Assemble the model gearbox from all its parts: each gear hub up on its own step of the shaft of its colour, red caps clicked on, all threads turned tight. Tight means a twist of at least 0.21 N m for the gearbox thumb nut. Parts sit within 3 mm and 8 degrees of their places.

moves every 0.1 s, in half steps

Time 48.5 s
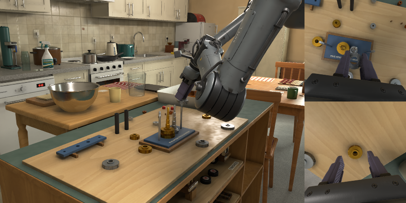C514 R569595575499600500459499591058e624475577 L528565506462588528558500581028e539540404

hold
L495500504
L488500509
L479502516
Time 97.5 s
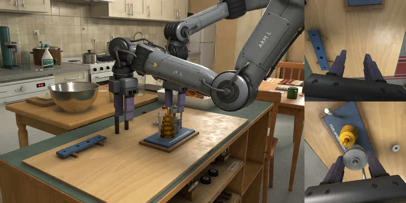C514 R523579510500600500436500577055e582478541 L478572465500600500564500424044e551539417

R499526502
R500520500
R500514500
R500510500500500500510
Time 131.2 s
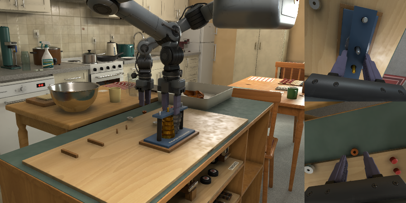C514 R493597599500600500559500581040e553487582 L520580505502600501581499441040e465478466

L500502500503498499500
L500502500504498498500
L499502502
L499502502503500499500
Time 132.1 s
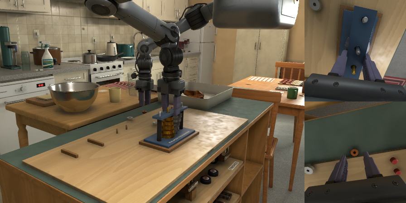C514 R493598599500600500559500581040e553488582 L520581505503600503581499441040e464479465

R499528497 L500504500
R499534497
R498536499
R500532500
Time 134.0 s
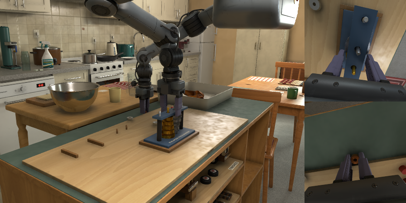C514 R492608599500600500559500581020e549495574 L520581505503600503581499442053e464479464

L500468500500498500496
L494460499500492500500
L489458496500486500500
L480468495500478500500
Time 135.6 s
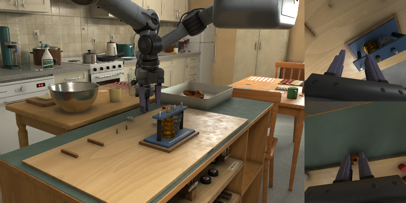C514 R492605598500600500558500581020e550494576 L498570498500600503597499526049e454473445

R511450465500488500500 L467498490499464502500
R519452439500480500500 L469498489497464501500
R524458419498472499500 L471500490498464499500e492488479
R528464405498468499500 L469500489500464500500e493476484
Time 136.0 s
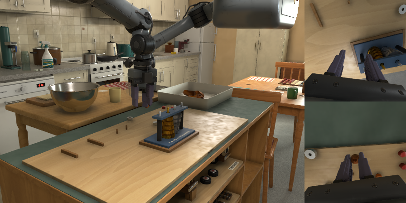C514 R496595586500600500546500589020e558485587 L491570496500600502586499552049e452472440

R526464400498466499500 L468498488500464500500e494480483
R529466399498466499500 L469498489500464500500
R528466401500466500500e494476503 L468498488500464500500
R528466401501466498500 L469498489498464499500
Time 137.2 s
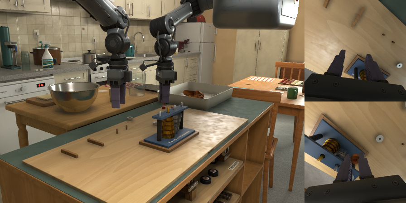C514 R514573520499600500470500595020e545474579 L470569489500600500518500598049e449471425

R525474410499468497500e441466438 L469498489500464500500
R520480430499476497500 L471500490500464500500
R515486451500484500500 L474500489500468500500
R508490470500492500500e484494479 L481500493500476500500
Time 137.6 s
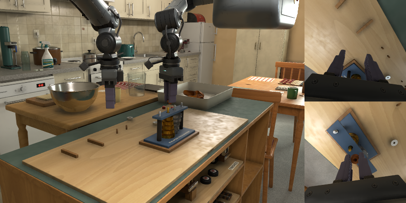C514 R519568504500600500453500588020e535470568 L464568486500600500491500600049e449471421

R504496486e489486487 L488500497500484500500
Re496490495 L493498500
L498498499
hold
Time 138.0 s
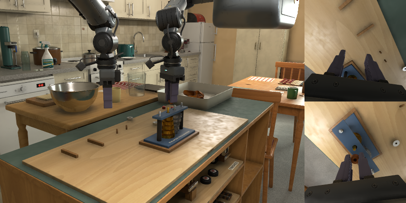C514 R519568502500600500452500588020e534468566 L462568486500600500484500599049e449471420

R500500500
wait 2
R495500497
R490502494
R488506493
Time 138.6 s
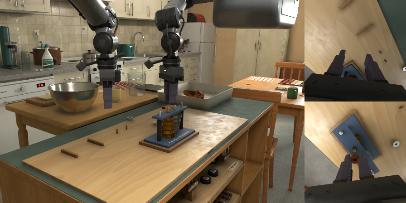C514 R518568502500600500452500588020e533468566 L462568486500600500484500599049e449471420

R488508493
R493512496
R497516498
R500518500
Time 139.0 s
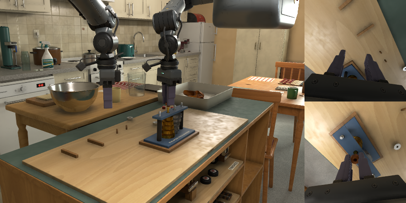C514 R516570500500600500452500588020e533470564 L462568486500600500484500599049e449471420

R500518500
R500518500
R500520500
R500520500
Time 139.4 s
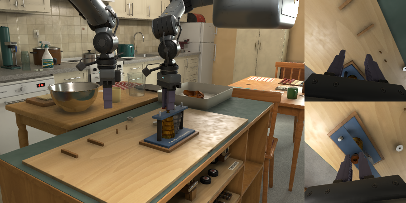C514 R516575500500600500452500588020e533473563 L462568486500600500484500599049e449471420

R500518500
R500512500
R500514500499500502512
R500516500
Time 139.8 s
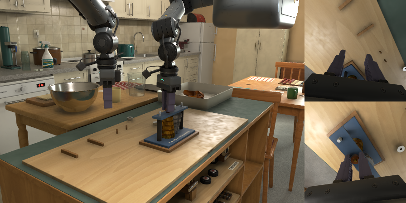C514 R516576500500600500452500587020e533474563 L462568486500600500484500599049e449471420

R500514500500500500500
hold
R500500500
L500500500
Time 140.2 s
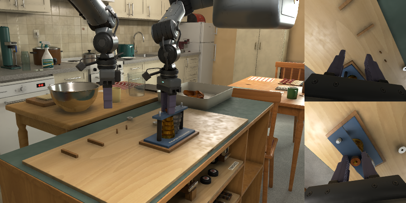C514 R516578500500600500452500587032e533475563 L462568486500600500484500599049e449471420

hold
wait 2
R500496500
R500492500
R500490500
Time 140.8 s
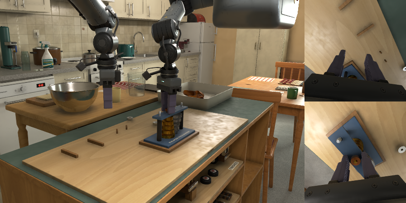C514 R516577500500600500452500587032e533474563 L462568486500600500484500599049e449471420

R500492500
R500494500
hold
hold
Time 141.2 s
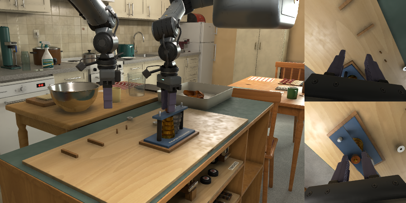C514 R516576500500600500452500588032e533474564 L462568486500600500484500599049e449471420

R500500500500500500478
hold
hold
hold
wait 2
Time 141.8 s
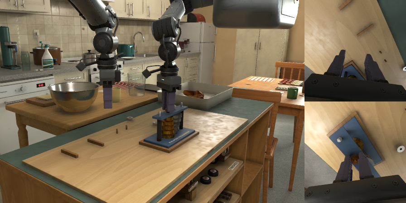C514 R516576500500600500452500588020e533474564 L462568486500600500484500599049e449471420

hold
R499500502
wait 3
R500502500
R500504500
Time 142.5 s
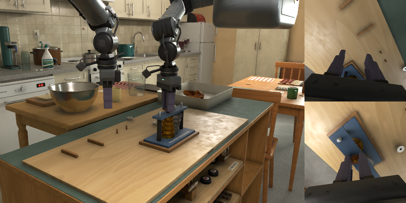C514 R516576500500600500452500588020e533474564 L462568486500600500484500599049e449471420

R500506500
hold
R500502500
hold
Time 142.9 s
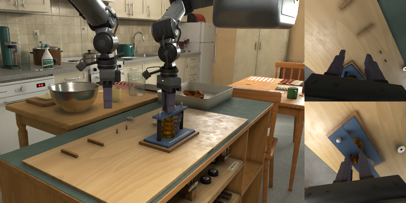C514 R516577501500600500452500587020e533474564 L462568486500600500484500599049e449471420

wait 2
R500502500
R500506500
R501506498
R501502498500500500512
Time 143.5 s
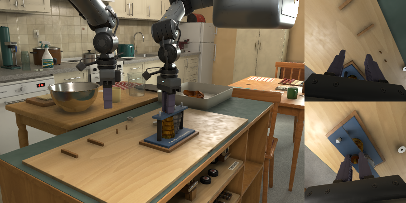C514 R516578501500600500452500588020e533475563 L462568486500600500484500599049e449471420

hold
R501504498
hold
hold
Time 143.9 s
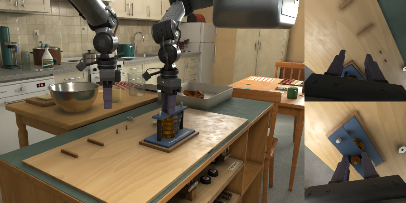C514 R517578500500600500452500587032e533475563 L462568486500600500484500599049e449471420

hold
R499486502
R499470509500498500508
R502456529
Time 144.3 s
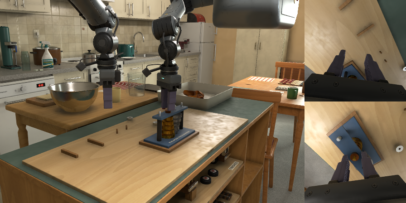C514 R516575501500600500451500587032e533473564 L462568486500600500484500599049e449471420

R506450552500498500500
R508464577500496500500
R508486593500494500500e554470566
R511510599501494498500e558480564
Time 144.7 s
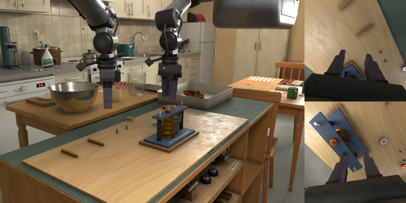C514 R518568520500600500448500585040e542465577 L462568486500600500484500599049e449471420

R510526601501494498500
R510536601500494500500
R509538603500494500500
R509538603500494500500
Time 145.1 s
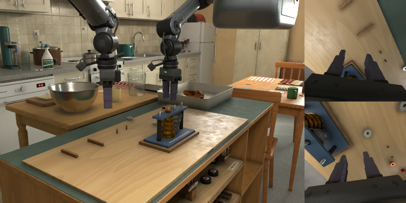C514 R521576542500600500444500583040e557465590 L462568486500600500484500599049e449471420

R510540601500494500500
R510540601500494500500e561516534
R510538601500494500500e562524529
R510538601
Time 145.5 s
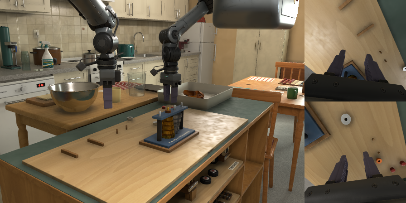C514 R523583562501600500441501581040e570469597 L462568486500600500484500599049e449471420

R510538601502496501500e552522519
R508536597501494503500e547528514
R510534589500494500500
R507524567500496500500
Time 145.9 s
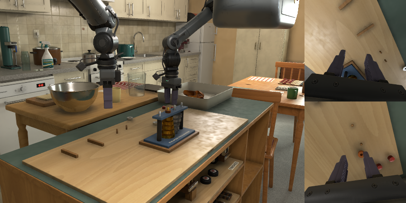C514 R526592586500600500438500578040e579474600 L462568486500600500484500599049e449471420

R504516541
R502508520
hold
hold
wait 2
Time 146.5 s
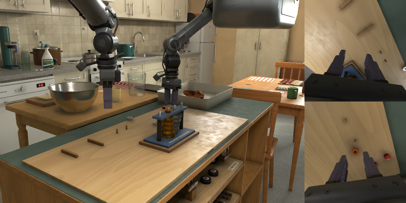C514 R526593589500600500437500578040e580474600 L462568486500600500484500599049e449471420

R500508500500498500500
R500518500
R501528498
R500536500
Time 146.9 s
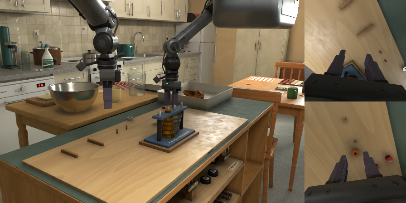C514 R526597589500600500437500577040e579477599 L462568486500600500484500599049e449471420

R500538500
R500532500
R500520500
R500510500
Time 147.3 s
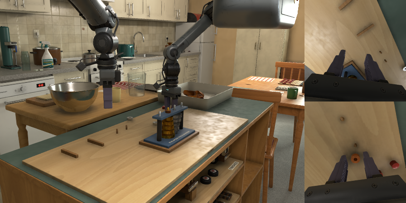C514 R526604589500600500437500577040e577481598 L462568486500600500484500599049e449471420

R502506501
hold
R500500500
R500498500500500500470
R500500500
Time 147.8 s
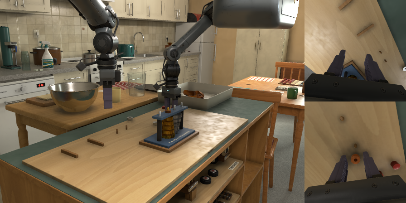C514 R526605589500600500437500577040e577481598 L462568486500600500484500599049e449471420

hold
hold
hold
hold
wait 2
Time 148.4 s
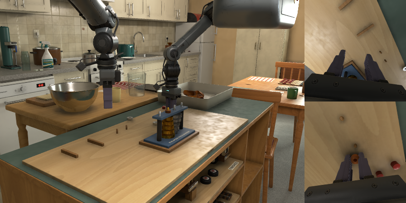C514 R526605589500600500437500577020e577481597 L462568486500600500484500599049e449471420

R500490500
R499476497
R500460484
R501446463500496500500
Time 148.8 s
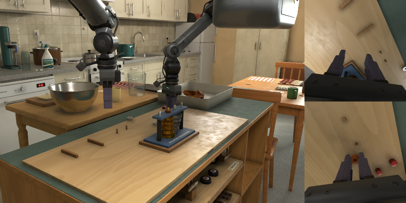C514 R526600588500600500437500577020e579478599 L462568486500600500484500599049e449471420

R499444439500494500500
R498446420500492500500
R499450407500490500500
R498452404500490500500
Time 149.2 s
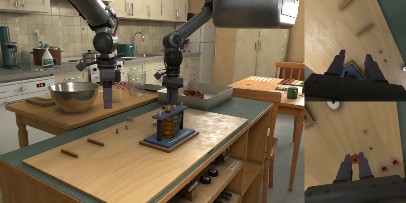C514 R526589574499600500433499574020e578473599 L462568486500600500484500599049e449471420

R499454402499490497500
R499456402499490497500
R498460400500490500500
R499466398500490500500
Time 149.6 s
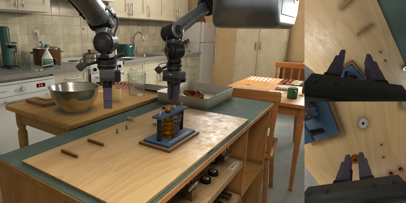C514 R526578549500600500426500568020e568471596 L462568486500600500484500599049e449471420

R499470398500490500500
R498472397498490499500
R499474398498490499500
R499476402500492500500e427496443
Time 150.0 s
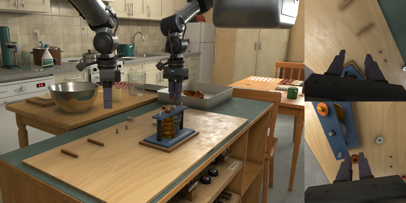C514 R525572529500600500422500563020e553472587 L462568486500600500484500599049e449471420

R500480421500494500500e437482449
R500484444500494500500e449474452
R499492469e471480474
R499496486
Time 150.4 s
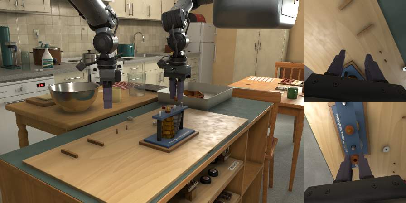C514 R525568513500600500419500559020e542468577 L462568486500600500484500599049e449471420

R500498496
hold
hold
R498502496
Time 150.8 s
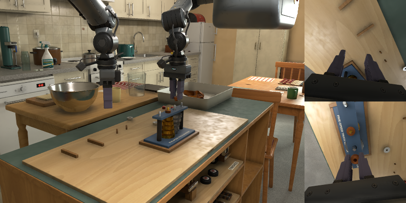C514 R525568512500600500419500559020e542467577 L462568486500600500484500599049e449471420

R493502492
R491506488
R492510490
R495512493
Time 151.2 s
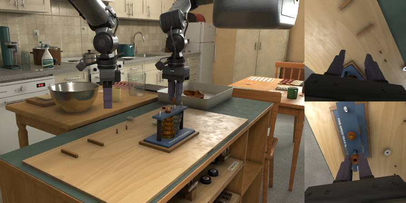C514 R523569510500600500419500559020e540469574 L462568486500600500484500599049e449471420

R497514498
R500516500
R500518500
R500520500
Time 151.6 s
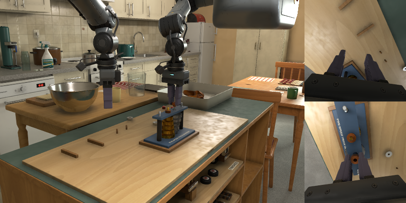C514 R523573510500600500419500559020e540471574 L462568486500600500484500599049e449471420

R500520500
R500520500
R500518500
R500512500
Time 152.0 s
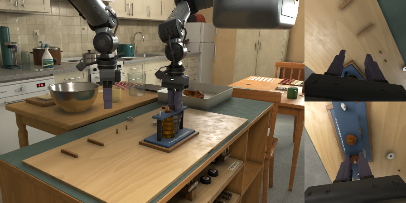C514 R523577510500600500419500559020e540474573 L462568486500600500484500599049e449471420

R500508500500500500512
hold
R500502500
hold
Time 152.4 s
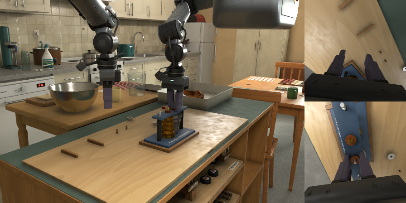C514 R523578510500600500419500559030e540475573 L462568486500600500484500599049e449471420

hold
hold
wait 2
R501488503
R499476509500500500506
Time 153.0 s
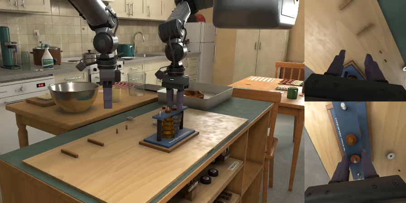C514 R523576510500600500419500559032e540474573 L462568486500600500484500599049e449471420

R499466530500498500500
R502466552500496500500
R506480577500494500500
R507498595500492500500
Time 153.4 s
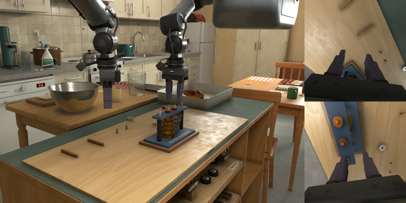C514 R524571524500600500417500556038e547468582 L462568486500600500484500599049e449471420

R508514602500492500500
R506524601500494500500
R506528601500494500500e565492543
R507528604500492500500
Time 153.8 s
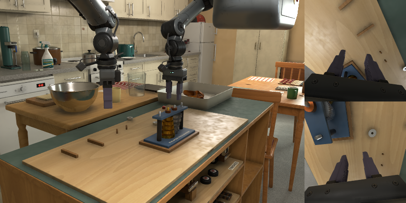C514 R526576547500600500414500551038e563466593 L462568486500600500484500599049e449471420

R505528603500492500500
R506530601500492500500
R506530601500492500500e557516522
R506530601500492500500e554522518
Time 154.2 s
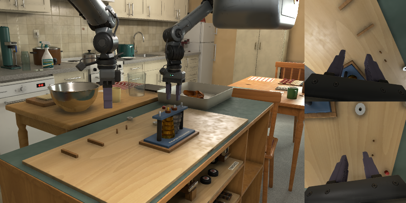C514 R527583569500600500411500546038e576468599 L462568486500600500484500599049e449471420

R508530602500492500500
R506530601502492501500
R505528603502492501500
R506528601500492500500
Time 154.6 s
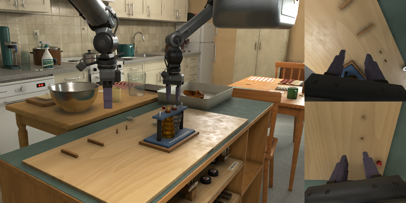C514 R529589592500600500408500540038e583470601 L462568486500600500484500599049e449471420

R506526596500494500500
R505526586500494500500
R502520564502494501500
R502512540
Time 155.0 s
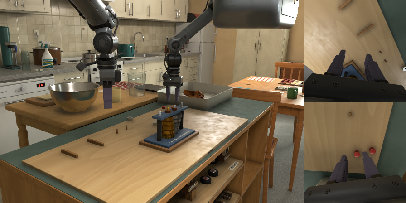C514 R530594609500600500407500536038e583473601 L462568486500600500484500599049e449471420

R502504520
hold
R500500500
hold
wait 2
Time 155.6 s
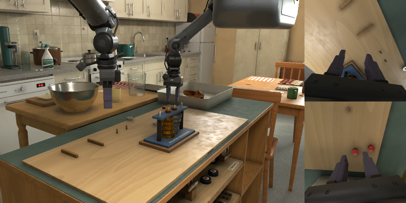C514 R530595610500600500407500536038e583473601 L462568486500600500484500599049e449471420

R500508500
R500516500
R500528500
R498536499
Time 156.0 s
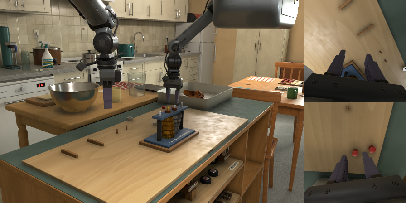C514 R530598611500600500407500536038e582476600 L462568486500600500484500599049e449471420

R499536497
R500530500
R500520500
R500512500
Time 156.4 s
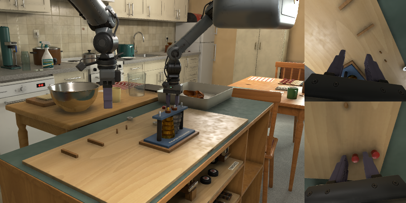C514 R530605610500600500407500536038e579480599 L462568486500600500484500599049e449471420

hold
hold
R500500500500500500470
hold
R500502500
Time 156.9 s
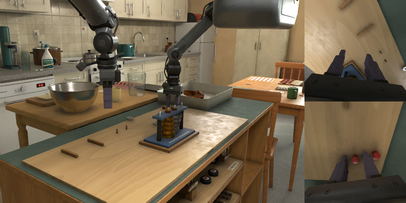C514 R530606610500600500407500536035e579480598 L462568486500600500484500599049e449471420

hold
hold
hold
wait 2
R500490500
